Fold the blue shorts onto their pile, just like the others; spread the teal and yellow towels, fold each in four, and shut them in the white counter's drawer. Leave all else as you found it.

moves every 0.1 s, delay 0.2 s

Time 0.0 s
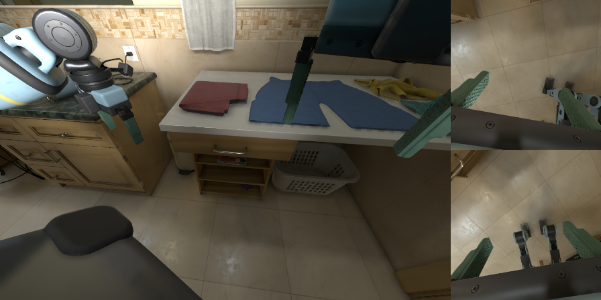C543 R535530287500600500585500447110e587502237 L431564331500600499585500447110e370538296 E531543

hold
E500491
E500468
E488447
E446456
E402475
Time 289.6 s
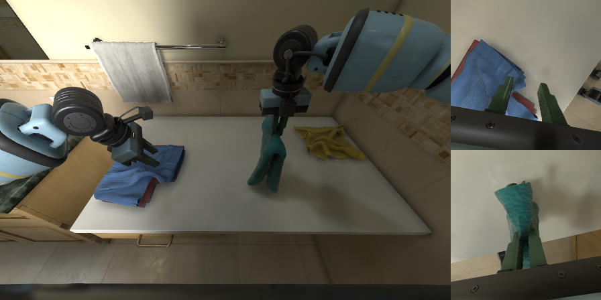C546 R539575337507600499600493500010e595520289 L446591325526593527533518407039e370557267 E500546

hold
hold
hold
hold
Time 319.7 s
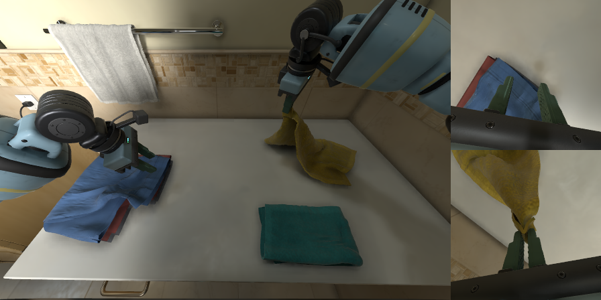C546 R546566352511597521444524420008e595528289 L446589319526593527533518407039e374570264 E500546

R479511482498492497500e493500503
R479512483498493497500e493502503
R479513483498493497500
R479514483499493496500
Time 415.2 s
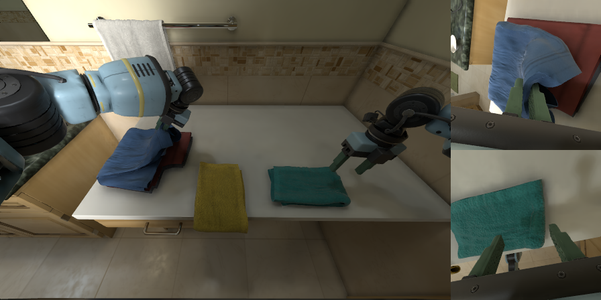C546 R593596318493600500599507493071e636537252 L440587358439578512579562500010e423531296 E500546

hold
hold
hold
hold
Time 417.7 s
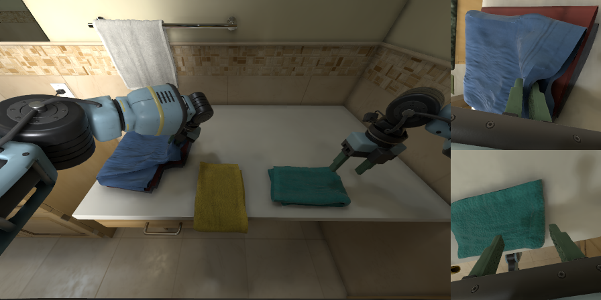C546 R593596318493600500599507493071e636537252 L446605358439578512579561499010e428541297 E500546

hold
hold
L503501499501500501500e504496500
L505503498e505497500
L505502499e503502500
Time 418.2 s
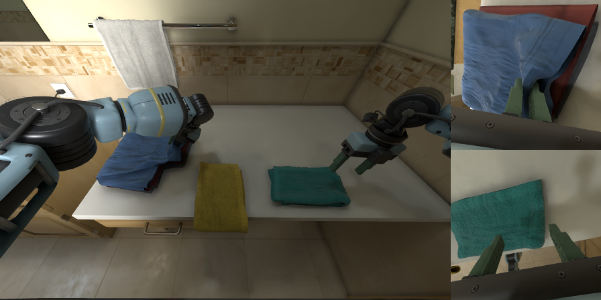C546 R593596318493600500599507493071e636537252 L447606358439578513579561500010e429541298 E500546

Le501502500
L500500500
hold
L501500499500500500524
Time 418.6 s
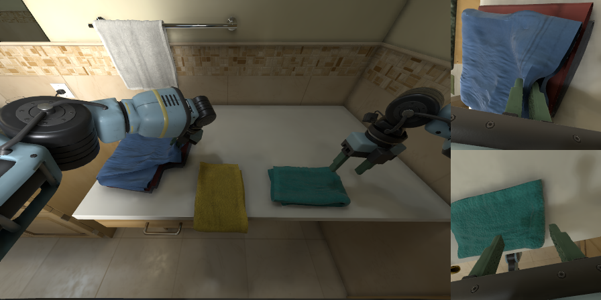C546 R593597318493600500599507493071e636537252 L448606357439578513578562500010e430542298 E500546

L504499499
L508498499499499499500
L509496500
L509495500499500500509
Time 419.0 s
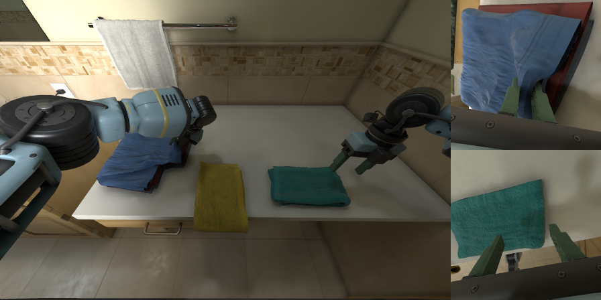C546 R593596318493600500599507493071e636537252 L449606357439578513579562500032e431541298 E500546

L508493500
L508493500
L507493500501500499500
L507493500
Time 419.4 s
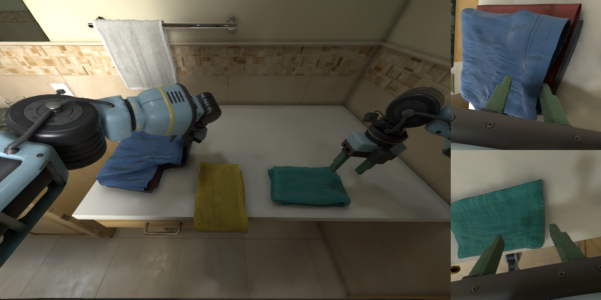C546 R593596318493600500599507493071e636537252 L453603357439578512579561499044e435541298 E500546

L506493500500500499500
L507493499
L507492499500500499500
L507492499
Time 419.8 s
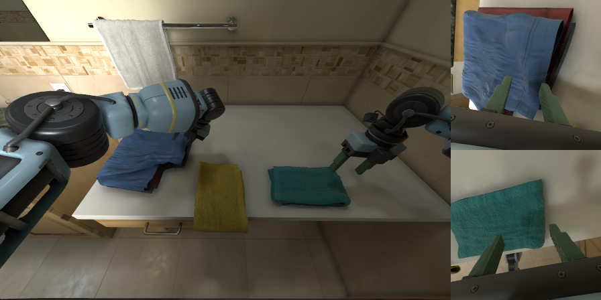C546 R593596318493600500599507493071e636537252 L456600357440579512580560500044e436539298 E500546

L506492499500500499500
L505492500
L503495500500500499500
hold
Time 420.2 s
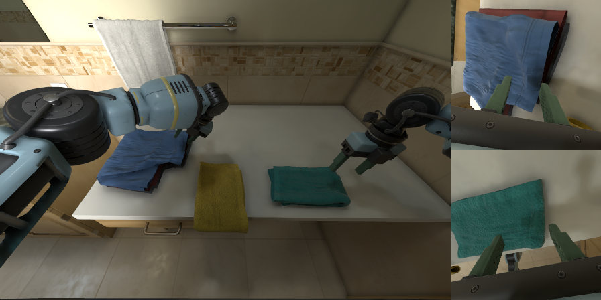C546 R593596318493600500599507493071e636537252 L459597357441580512581559500044e437538298 E500546

hold
hold
R502504500500500501485 L497497497499504499500
R504508499500501501500 L493495493499508499500
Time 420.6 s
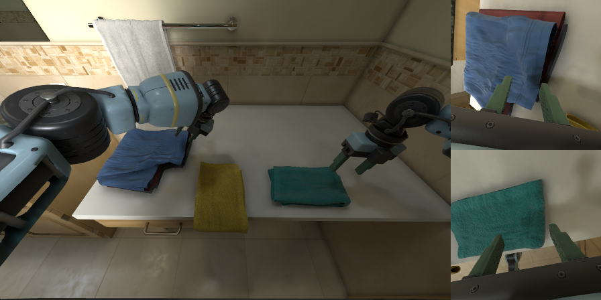C546 R593596318493600500599507493071e636537252 L459596357442580512581559500044e437537298 E500546

R506512499501501501500 L490492490499513498500e468485496
R507514499501501502500 L488490488499516497500e463481494
R508516498500501503500 L488490487499517496500
R507516498500502502500 L490493487498518496500
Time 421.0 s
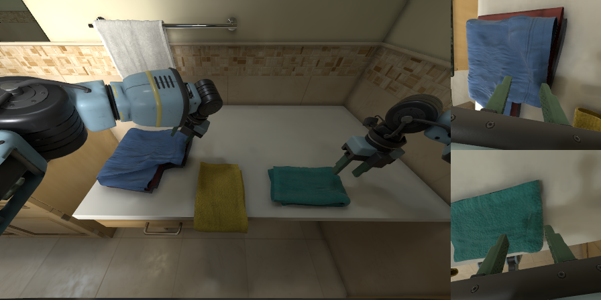C546 R595602318490600501599510492056e637539250 L455593353447582522581556484044e424532296 E500546

R505513500501502502500 L493493489498518497500
R504511500501501502500 L496496490498518497500
R503510500500501502500 L499498491500518499500
R501509500 L500499492501517501500
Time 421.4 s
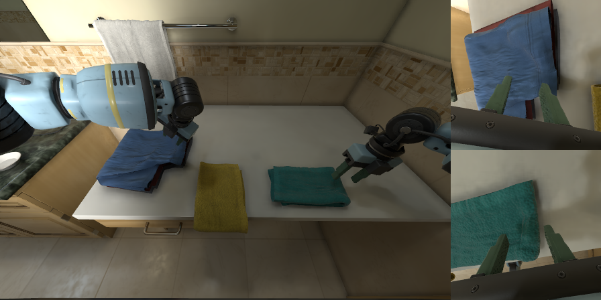C546 R598608318487599502599513490056e639542248 L452590347459585532576551461044e409528292 E500546

R500508500 L501500493502517503500
R500508500 L501500494503517504500e489495494
R500508500 L502501494504517504500e490495494
R500508500 L503501494504517504500
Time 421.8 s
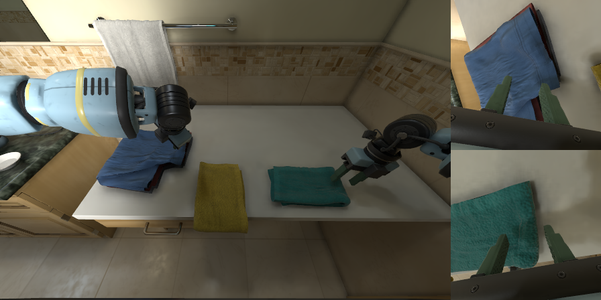C546 R598611317486599501598514489056e638543249 L452590344467583545562555444044e403527289 E500546

R500507500 L503502494503517504500
R500506500 L503503494503517504500
R500506500 L504505494503518504500
R500506500 L505505495503518504500
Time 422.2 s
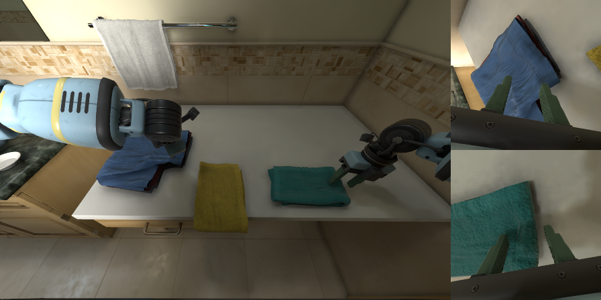C546 R598614317486599501598514489056e638544249 L454591341476578557542562433044e397526286 E500546

R500505500 L506506496503517504500
R500504500 L507508496504517504500e493501496
R500503500 L507509496504517503500
R500502500 L508509497503517503500
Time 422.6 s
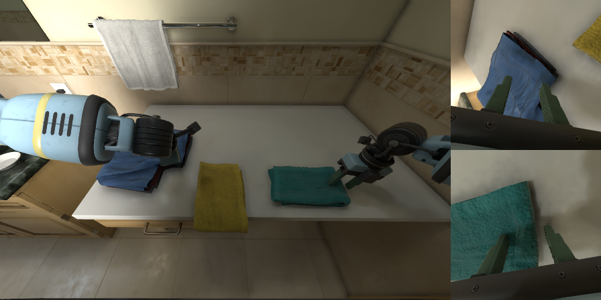C546 R598617317486599501598514489056e638544249 L456594339488574566519567428044e393527284 E500546

L508509498502514503500
L506507499502510503500
L503504499
L501501500500502500500
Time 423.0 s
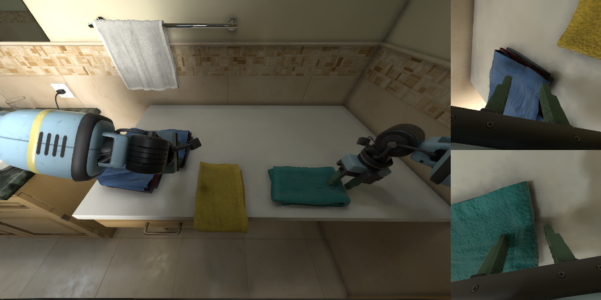C546 R598617317486599501598514489056e638545249 L460597338499571570501570429044e391529283 E500546

R500500500 L500500500
hold
hold
hold
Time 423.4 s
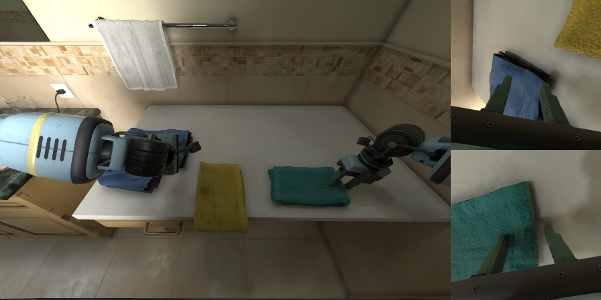C546 R598617317486599501598514489056e638545249 L460597338500571570500570429044e391529283 E500546

hold
R500501499
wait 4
R500502500
R500504500
R500505500
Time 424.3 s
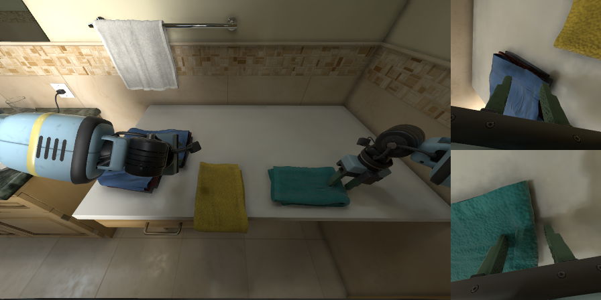C546 R598618317486599501598514489056e638545249 L460597338500571570500570429044e391529283 E500546

R500504500
R500504500
R500505500
hold
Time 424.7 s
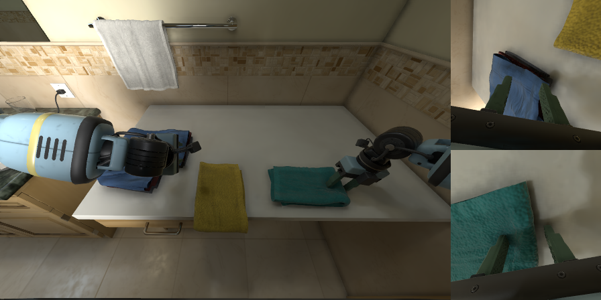C546 R598619317486599502598514489056e638545249 L460597338500571570500570429044e391529283 E500546

hold
R501503500
R500504500
hold
hold
